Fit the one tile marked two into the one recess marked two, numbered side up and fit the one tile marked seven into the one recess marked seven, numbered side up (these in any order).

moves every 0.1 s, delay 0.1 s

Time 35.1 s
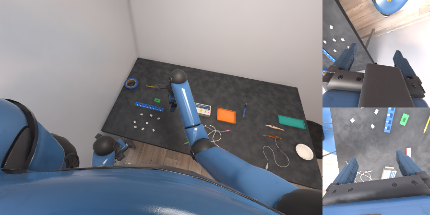C561 R513677356493600506494493600094e539642278 L448686287500600510425507434094e446637202

hold
L503500506501495499500
L507501515502488497460
L510504524503480494460
L513506530503472492460
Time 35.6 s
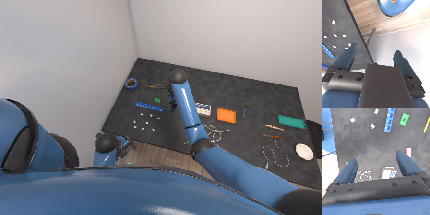C561 R513677356493600506494493600094e539642279 L450686290502599511432509428094e444638205

L514507534503469491460
L514507535503468490460
L513507533503468489466
L513507532503468488500
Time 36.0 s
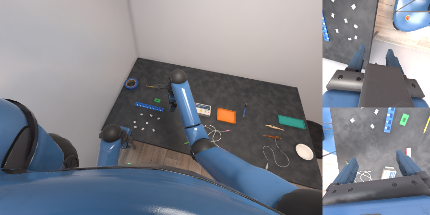C561 R513677356493600506494493600094e539642278 L457690306509598519479521404053e443645215

L511508531502469488500
L510508531501469487500
L510508531500469486500
L509508530500469486500
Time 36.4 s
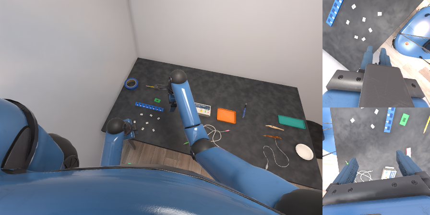C561 R513677356493600506494493600094e539642278 L462694320517595527530521407020e444649225

L508508529499470485500
L508508527499470484500
L506508523499474486500
L505507518499481489500
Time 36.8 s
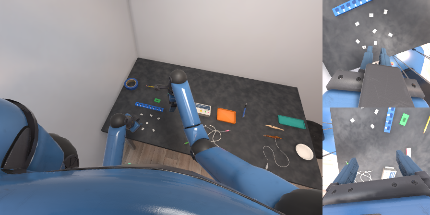C561 R513677356493600506494493600094e539642278 L466698333524591535572507431020e445652233

L503505512499488493500
L501502504
hold
hold
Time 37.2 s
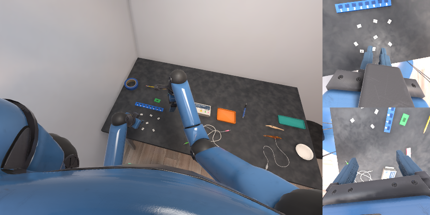C561 R513677356493600506494493600094e539642278 L467699337526589537582500443020e446652236

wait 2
L500500500
R500504500e500505500 L500505500e500505500
R500512500e500513500 L500512500e500513500
R500519500e500519500 L500519500e500519500
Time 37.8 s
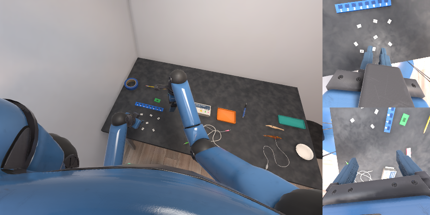C561 R513677356493600506494493600094e539642278 L467699337526589537582500443020e446653236

R500524500e500521499 L500524500e500521500
R500525500e500521499 L500524500e500520500
R500523500e500521499 L500523500e500520500
R500520499e500520499 L500521499e500520500
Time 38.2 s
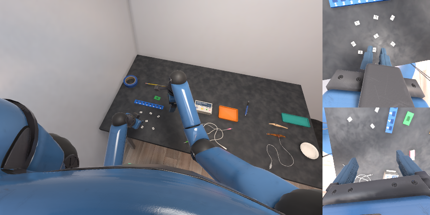C561 R513679356493600506494493600094e539642278 L467701337526589537582500443020e446652236

R500519499e500520500 L500519499e500520500
R500519500e500520500 L500518500e500520500
R500519500e500520500 L500519500e500520500
R500515500e500519501 L500515500e500520500
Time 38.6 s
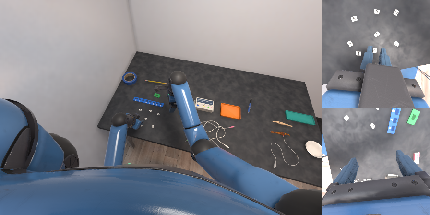C561 R513679356493600506494493600094e539642278 L467701337526589537582500443020e446652236

R500508500e500514502 L500508500e500515501
hold
hold
hold
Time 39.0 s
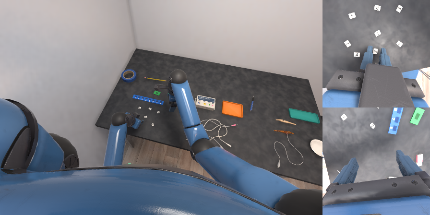C561 R513677355493600506494493600094e539642278 L467699337526589537582500443020e446652236

hold
L500501500
L502506503
L504511505500499500500
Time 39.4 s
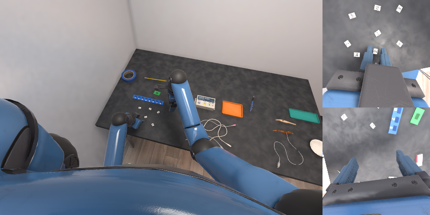C561 R513677356493600506494493600094e539642278 L467700337526589537582500443020e446652236

L504512504
L503509503
L501505501
hold
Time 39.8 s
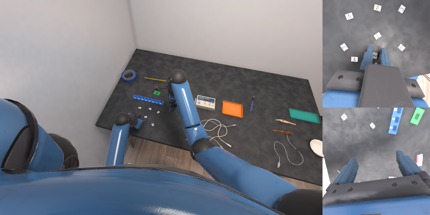C561 R513677356493600506494493600094e539642278 L469704339526589537582500443020e445653238

hold
hold
L500501500
L501503501
L501504501
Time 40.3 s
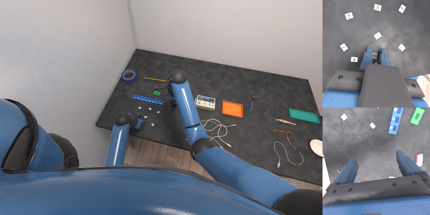C561 R513677356493600506494493600094e539642278 L469705339526589538582500443020e445653238

L500504500
L500504500
L500500500
hold
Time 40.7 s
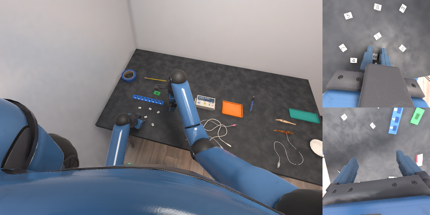C561 R513677356493600506494493600094e539642279 L469706340526589538582500443020e445653238

hold
hold
hold
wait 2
L500500500500500500480
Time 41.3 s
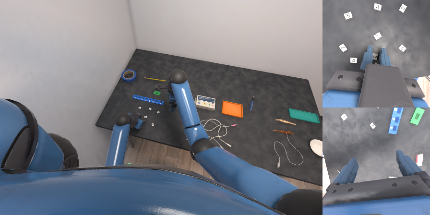C561 R513677356493600506494493600094e539642278 L469706339526589537582500443020e445653238

hold
hold
hold
hold
hold
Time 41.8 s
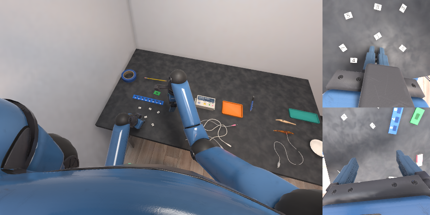C561 R513677356493600506494493600094e539642278 L469706339526589538582500443011e445653238

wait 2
L500494503
L499489508499502500500
L498489517498509501500
L499491526498517502500
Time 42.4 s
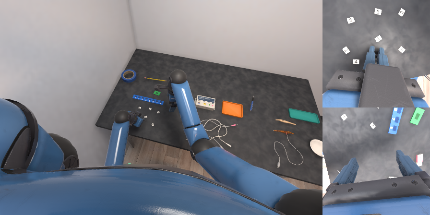C561 R513677356493600506494493600094e539642279 L469703342527589536580500441011e446653240

L499492533498524501500
L498494537498528500500
L497495538498529499500
L497497537499530499500
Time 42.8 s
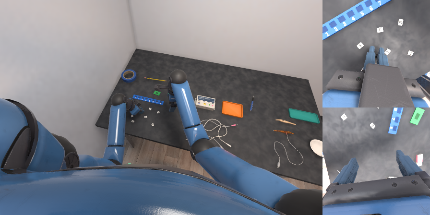C561 R513677356493600506494493600094e539642278 L468700355536590523557499418011e447655262

L496498536501530497500
L496499535502529495500
L496501534503528494500
L496503532503528493500
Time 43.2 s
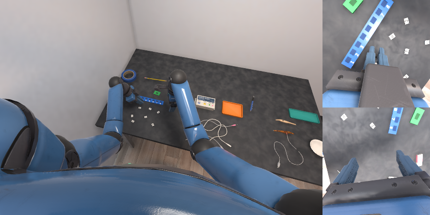C561 R513677356493600506494493600094e539642278 L467699371547588504514497401011e445648289

L496504526503524493500
L496504519503518494500
L498505511502512496500
L499504505502506498500
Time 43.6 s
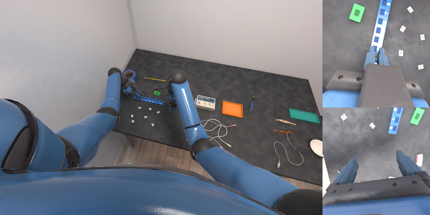C561 R513677355493600506494493600094e539642278 L465701384556582488476502403011e441635312

hold
hold
hold
hold
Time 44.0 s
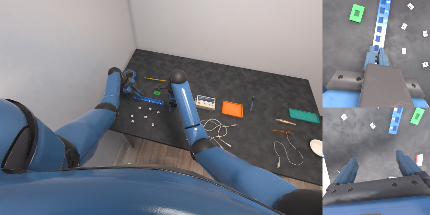C561 R513677356493600506494493600094e539642278 L465702385556582487473504404011e440632316

L499502501
L499504501
L499503500
L499502500
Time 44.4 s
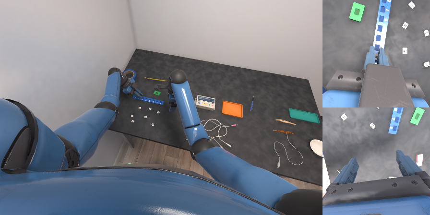C561 R513677356493600506494493600094e539642278 L465703385556582487473504404011e440631317

L499502500
L499501500
L498500500
hold
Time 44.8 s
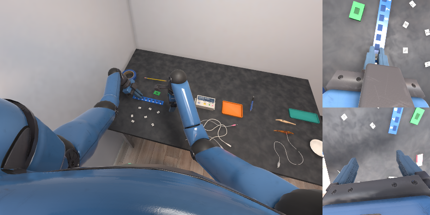C561 R513677356493600506494493600094e539642279 L464704385556582487473504404011e440631317

L498501500
L498501499
L498501498499500501500
L499501498499500502500
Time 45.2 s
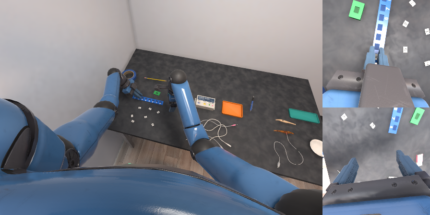C561 R513677356493600506494493600094e539642279 L464704385556582487473504404011e440631317

L499501499499500502500
L499501500499501503500
L499501500499501504500
L499500500499500504500
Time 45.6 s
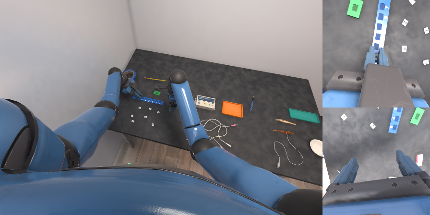C561 R513677356493600506494493600094e539642279 L464704385553584485472501404011e440631318

L500500500
hold
hold
hold
L500500500
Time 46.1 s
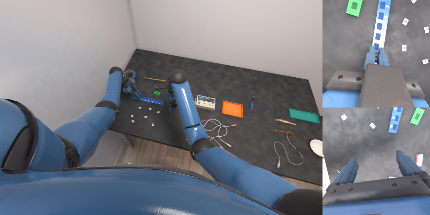C561 R513677356493600506494493600094e539642278 L463704385550585485472500404011e441631318

hold
L500500500500500500510
L500500500500500500506
hold
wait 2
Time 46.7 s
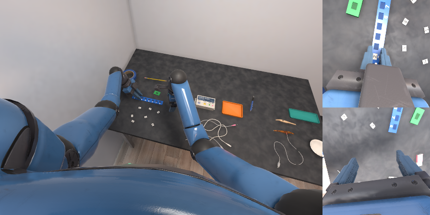C561 R513677356493600506494493600094e539642278 L463704385550585485472500404021e441631318

hold
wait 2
L499497500
L498493499500499501503
L498491495499494503500
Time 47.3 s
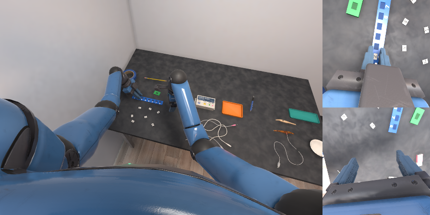C561 R513677356493600506494493600094e539642278 L463704385550585485472500404017e441631318

L498491489498488506500
L498493484497479509500
L497496481496470511500
L495498480496467511500
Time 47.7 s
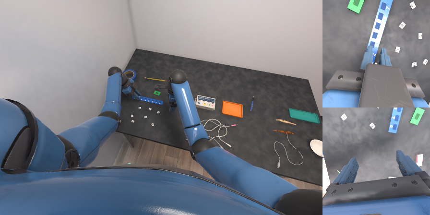C561 R513677355493600506494493600094e539642278 L462700381545589492491495400020e443640306

L495500481497466510500
L495501481499465508500
L493501480500465507500
L493501480501466505500
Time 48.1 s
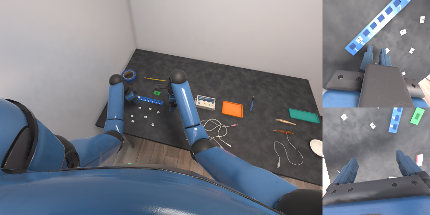C561 R513677356493600506494493600094e539642278 L460700372530595509544494410020e446649287

L493501481503465504500
L492501480505465503500
L492501480506466501500
L492502480507465499500
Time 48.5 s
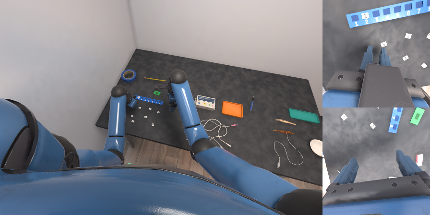C561 R513677356493600506494493600094e539642278 L456700363515596526584502446020e447654269

L492503481508466498500
L493503483509471498500
L495503486508476498500
L496504490506482497500
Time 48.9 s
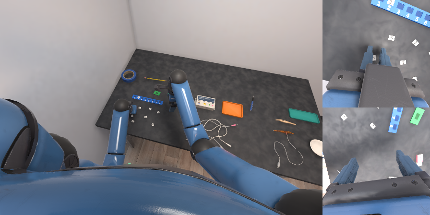C561 R513677356493600506494493600094e539642278 L452701355500591541600503493020e447655252

L497505494504489498500
L499503497502495499500
L500501499
hold
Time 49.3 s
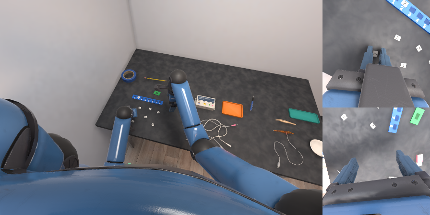C561 R513677356493600506494493600094e539642278 L451703352494589546599500512020e446654246

hold
L500501501
L500502502500499500500
L500503502
L500504502501499500500
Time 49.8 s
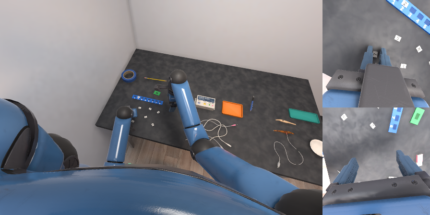C561 R513677356493600506494493600094e539642278 L451703352494589546599500513020e446654246

L500504502501499500500
L500504502500499500500
L500504502
L500504500
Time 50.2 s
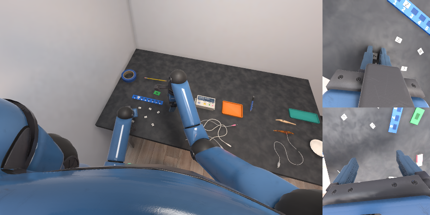C561 R513677356493600506494493600094e539642278 L451705353493588547599500515020e446654247

L500504500
L500500500
hold
hold
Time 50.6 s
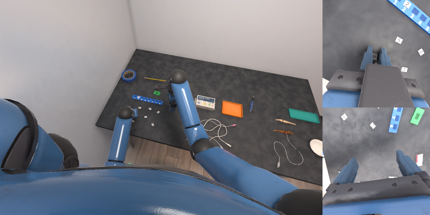C561 R513677356493600506494493600094e539642279 L451706354493588547599500515020e446654247

hold
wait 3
L500500500500500500480
hold
hold
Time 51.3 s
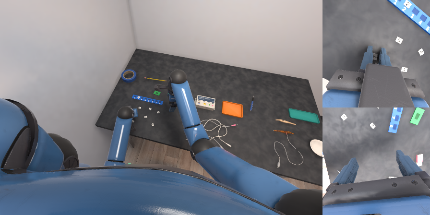C561 R513677356493600506494493600094e539642278 L451706353493588547599500515020e446654247

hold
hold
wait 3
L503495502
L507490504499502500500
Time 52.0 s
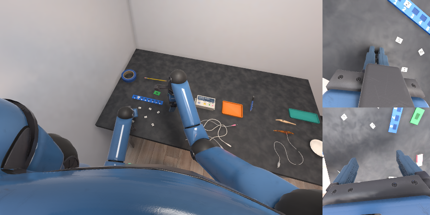C561 R513677356493600506494493600094e539642278 L451706353493588547599500515011e446654247

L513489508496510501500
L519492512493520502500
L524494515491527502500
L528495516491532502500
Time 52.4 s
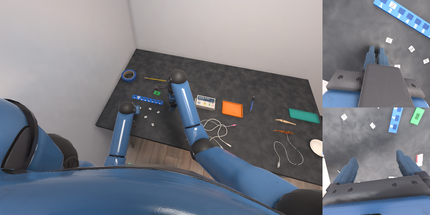C561 R513677356493600506494493600094e539642279 L457702357499591542600502499011e447655253

L529496516492535500500
L528498515493535499500
L527498515495535497500
L527498514497535496500
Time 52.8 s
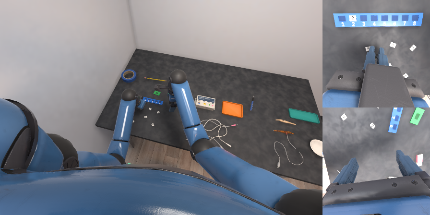C561 R513677356493600506494493600094e539642278 L469700364516595527586500449011e449654270

L527499513499535494500
L526499512500535493500
L524499512502535492500
L524500512503534490500
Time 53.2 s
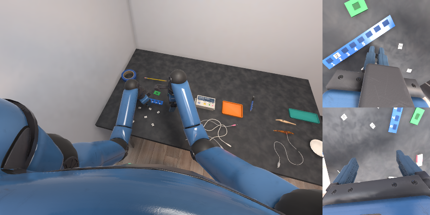C561 R513677356493600506494493600094e539642278 L482700369534594510547493412011e451650285

L522501511505533489500
L520502510506532488500
L516502508507527488500
L511502506506521490500
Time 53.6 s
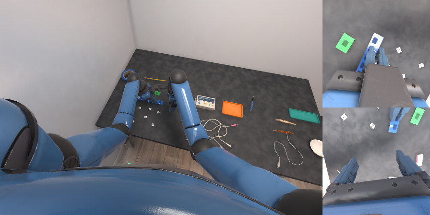C561 R513677356493600506494493600094e539642278 L492701374550586494496495400011e452644299

L507503503504513494500
L504503501502506497500
L501502500501503499500
hold
